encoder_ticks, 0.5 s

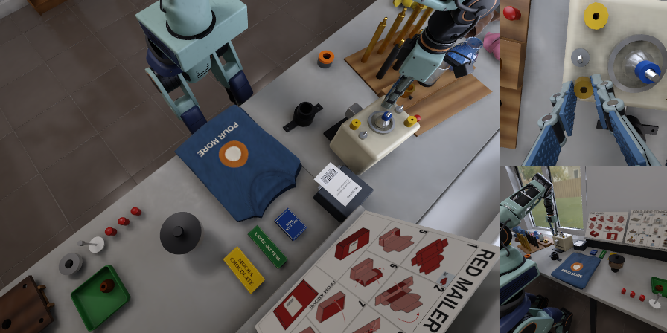R joints 1 59 49 70 -45 70 -146, 593 254 177, 1 -1 -100, 27 -96 1, 22. Torso joints 354. Base. Camera 651 -308 759, -29 22 -93, 68 73 -4
2060,2718,2609,2848,1539,2839,381,22,354,0,0,2048

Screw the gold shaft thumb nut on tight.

2073,2696,2628,2838,1555,2868,342,10,354,0,0,2048
